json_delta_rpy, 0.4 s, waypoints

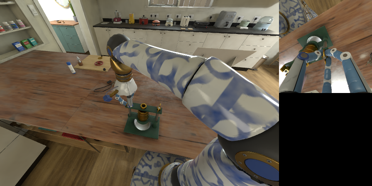R 286 275 198, 0 0 -100, 83 56 0, 10, tips 0 -12 146, 10 1 144, -8 14 143. Base. Head 11 46. Camera 19 168 557, 69 13 -72, 19 -98 0

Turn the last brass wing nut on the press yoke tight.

{"arm": {"position": {"x": 2.1, "y": -1.7, "z": -1.2}, "rotation": {"roll": 0.4, "pitch": -0.2, "yaw": -0.9}, "grip": 0.00, "thumb": {"thumb_x": 0.0, "thumb_y": 0.9, "thumb_z": -0.6}, "index": {"index_x": -1.2, "index_y": 0.1, "index_z": -0.4}, "middle": {"middle_x": -0.2, "middle_y": -1.6, "middle_z": 0.0}}, "base": {"forward": 0.1, "left": -0.2, "turn_left": 0.0}}
